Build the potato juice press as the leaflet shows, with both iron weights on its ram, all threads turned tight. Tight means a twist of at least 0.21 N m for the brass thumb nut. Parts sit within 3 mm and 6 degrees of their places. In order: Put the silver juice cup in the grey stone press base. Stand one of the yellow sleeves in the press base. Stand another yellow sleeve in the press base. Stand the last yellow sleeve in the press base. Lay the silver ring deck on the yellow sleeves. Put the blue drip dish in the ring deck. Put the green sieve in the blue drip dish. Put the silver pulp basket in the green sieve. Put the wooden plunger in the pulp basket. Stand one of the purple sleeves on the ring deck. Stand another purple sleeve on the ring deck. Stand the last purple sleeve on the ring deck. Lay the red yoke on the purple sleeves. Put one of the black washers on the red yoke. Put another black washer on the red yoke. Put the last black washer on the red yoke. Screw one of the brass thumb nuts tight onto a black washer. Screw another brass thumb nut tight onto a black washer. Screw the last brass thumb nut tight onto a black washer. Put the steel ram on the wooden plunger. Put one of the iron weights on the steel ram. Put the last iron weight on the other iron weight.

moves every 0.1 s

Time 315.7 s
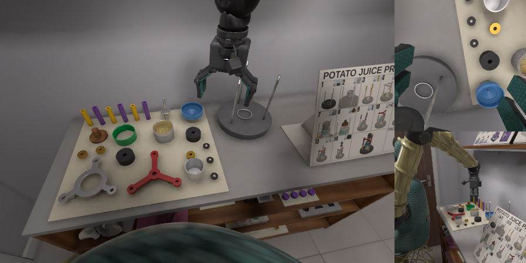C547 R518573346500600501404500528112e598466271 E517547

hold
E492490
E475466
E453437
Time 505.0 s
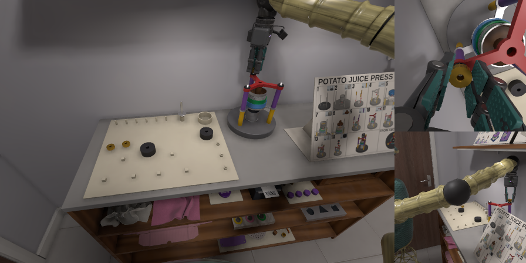C541 R559572428499600500443500418026e627532331 E497541

R500500500500551499500
R500500500499552499500e497492498
R500500500499552499500
R499500500500551499500e497491498
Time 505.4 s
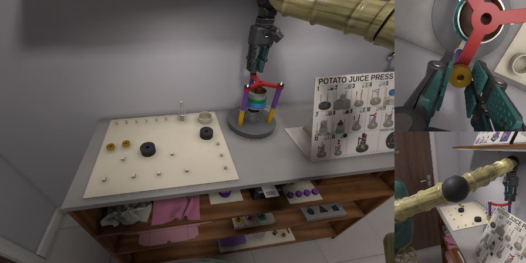C541 R559572428500600500402500482026e626528330 E497541

R499500500500551499500
R500500500499551500500e497491498
R500500500500551499500
R500500500500551499500e496491498
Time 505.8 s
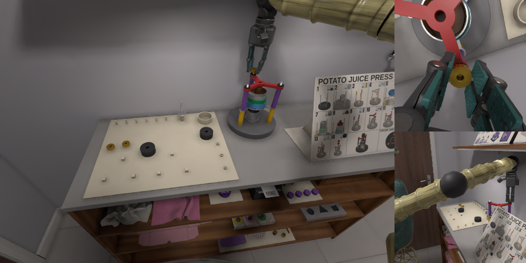C541 R559572428500600501417499555026e625524328 E497541

R499500500499552499500
R499500500499552499500e495490498
R499500500500551499500
R499500500500551499500e494489498
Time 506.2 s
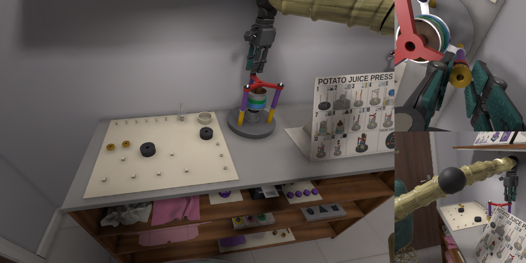C541 R559572428500600501479499598026e624520327 E497541

R499500500499551499500
R499500500499548499500e494490498
R499500500499543499500
R499500500499529500500
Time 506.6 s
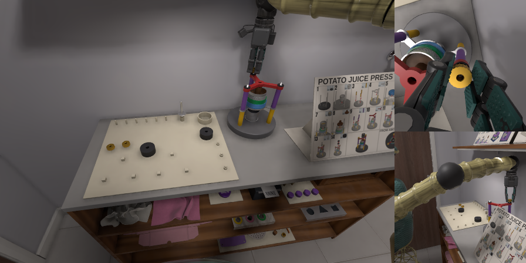C541 R559572428500600500544500590026e621515326 E497541

R499500500500515500513
hold
hold
R500499500
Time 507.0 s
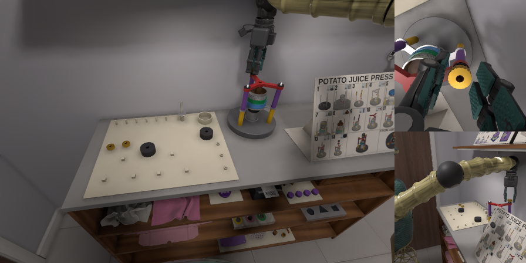C541 R559572428500600500551500586039e621514325 E497541

R500499500500496500500
R500500500500478500500e503509503
R500500500500458500500
R500500500500449500500e506514505
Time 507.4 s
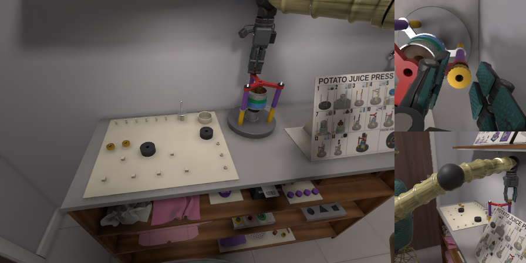C541 R559572428500600500511500599039e622516326 E497541

R499499499500447500500
R499500499500447501500e506513504
R499499500500447501500
R500500500500447500500e504512504
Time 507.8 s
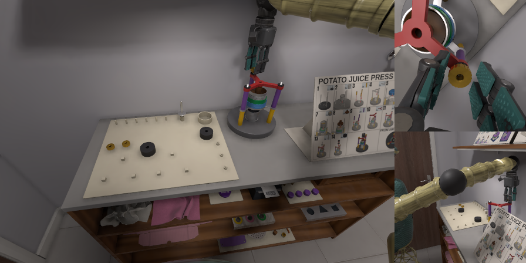C541 R559572428500600500437500577039e624521327 E497541

R499500500500446500500
R499500500500446500500e504512504
R500499500500447500500
R500500500500448501500e504510502
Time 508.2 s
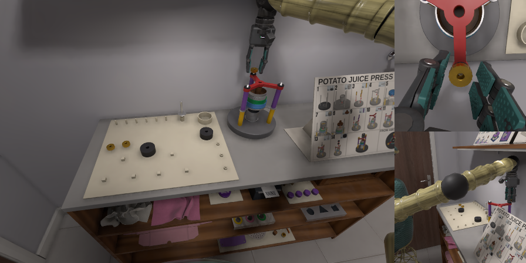C541 R559572428500600500400500508039e625526329 E497541

R499500499500447501500
R500500499501448500500e503510503
R499499500501449500500
R499500500500449500500e501509503
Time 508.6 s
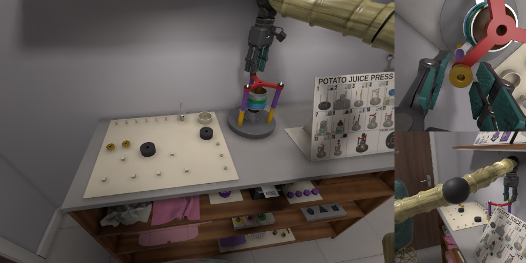C541 R559572428500600500423500436039e627530330 E497541

R499499500500449500500
R500500499500449500500e502510503
R500500499500450500500
R500501500500450500500e501508503
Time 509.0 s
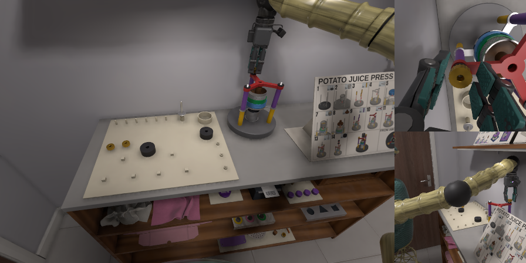C541 R559572428500600500489500401039e627533331 E497541

R499500500500450501500
R499500500500462501500
R500499500500482500500e500503501
hold
